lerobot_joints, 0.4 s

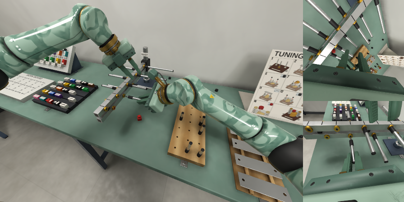R joints 83 9 -70 95 -129 60 -33, 530 169 114, 19 80 -56, 97 -5 26, 9. L joints 113 55 -80 100 -103 88 -129, 587 211 200, 29 -43 -85, 42 -75 52, 28. Torso joints 194. Base. Head 17 43. Camera 213 25 431, 70 22 -68, 29 -96 0
{"right_j1.pos": 82.6, "right_j2.pos": 9.4, "right_j3.pos": -70.0, "right_j4.pos": 94.8, "right_j5.pos": -129.4, "right_j6.pos": 59.7, "right_j7.pos": -32.5, "right_grip.pos": 8, "left_j1.pos": 112.7, "left_j2.pos": 55.4, "left_j3.pos": -80.1, "left_j4.pos": 100.5, "left_j5.pos": -103.4, "left_j6.pos": 87.9, "left_j7.pos": -129.3, "left_grip.pos": 25, "t1.pos": 193.8, "forward.pos": 0.0, "left.pos": 0.0, "turn_left.pos": 0.0, "pan.pos": 17.1, "tilt.pos": 43.0}

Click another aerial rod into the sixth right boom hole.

{"right_j1.pos": 83.4, "right_j2.pos": 5.1, "right_j3.pos": -70.6, "right_j4.pos": 90.5, "right_j5.pos": -130.0, "right_j6.pos": 59.2, "right_j7.pos": -32.2, "right_grip.pos": 0, "left_j1.pos": 112.7, "left_j2.pos": 55.4, "left_j3.pos": -80.1, "left_j4.pos": 100.4, "left_j5.pos": -103.4, "left_j6.pos": 87.9, "left_j7.pos": -129.4, "left_grip.pos": 25, "t1.pos": 193.8, "forward.pos": 0.0, "left.pos": 0.0, "turn_left.pos": 0.0, "pan.pos": 17.2, "tilt.pos": 42.9}
